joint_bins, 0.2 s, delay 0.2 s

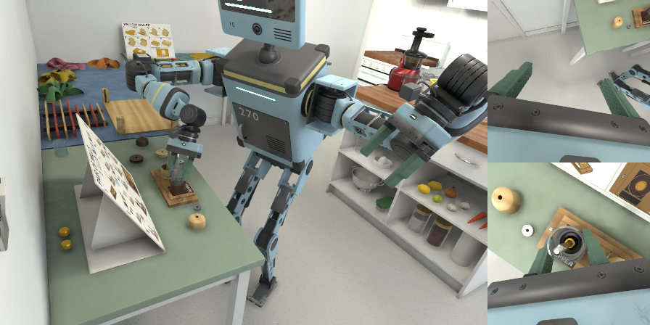R joints 116 32 -103 124 -128 73 80, 475 -68 82, 47 15 -87, 34 -94 2, 45. L joints 117 67 -40 69 95 -115 -40, 497 527 390, 33 -39 -86, -76 -65 0, 110. Torso joints 403. Base. Camera 1127 622 678, -73 -48 -49, -60 80 11

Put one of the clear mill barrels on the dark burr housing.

128 128 128 128 128 128 127 134 128 128 128 128 128 128 128 255 128 128 128 128
